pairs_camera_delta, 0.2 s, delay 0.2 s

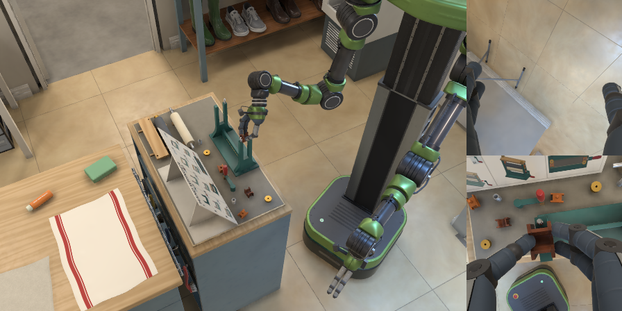R 51 -85 1927, -37 71 60, -41 -70 58, 18, tips 0 -18 145, 12 15 147, -12 17 146. L 383 448 1659, -29 83 47, 58 -24 78, 126, tips 0 75 145, 12 -74 147, -12 -74 147. Base. Camera 2571, -2 -62 -79

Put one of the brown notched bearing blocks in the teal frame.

R: position x=+2 y=+45 z=+60 rotation rx=-4.2 ry=-5.6 rz=+5.1 grip=-15 thumb thumb_x=+0 thumb_y=+3 thumb_z=-1 index index_x=+0 index_y=-3 index_z=-1 middle middle_x=+0 middle_y=-2 middle_z=-1 | L: position x=+0 y=+0 z=+0 rotation rx=+0.0 ry=+0.0 rz=+0.0
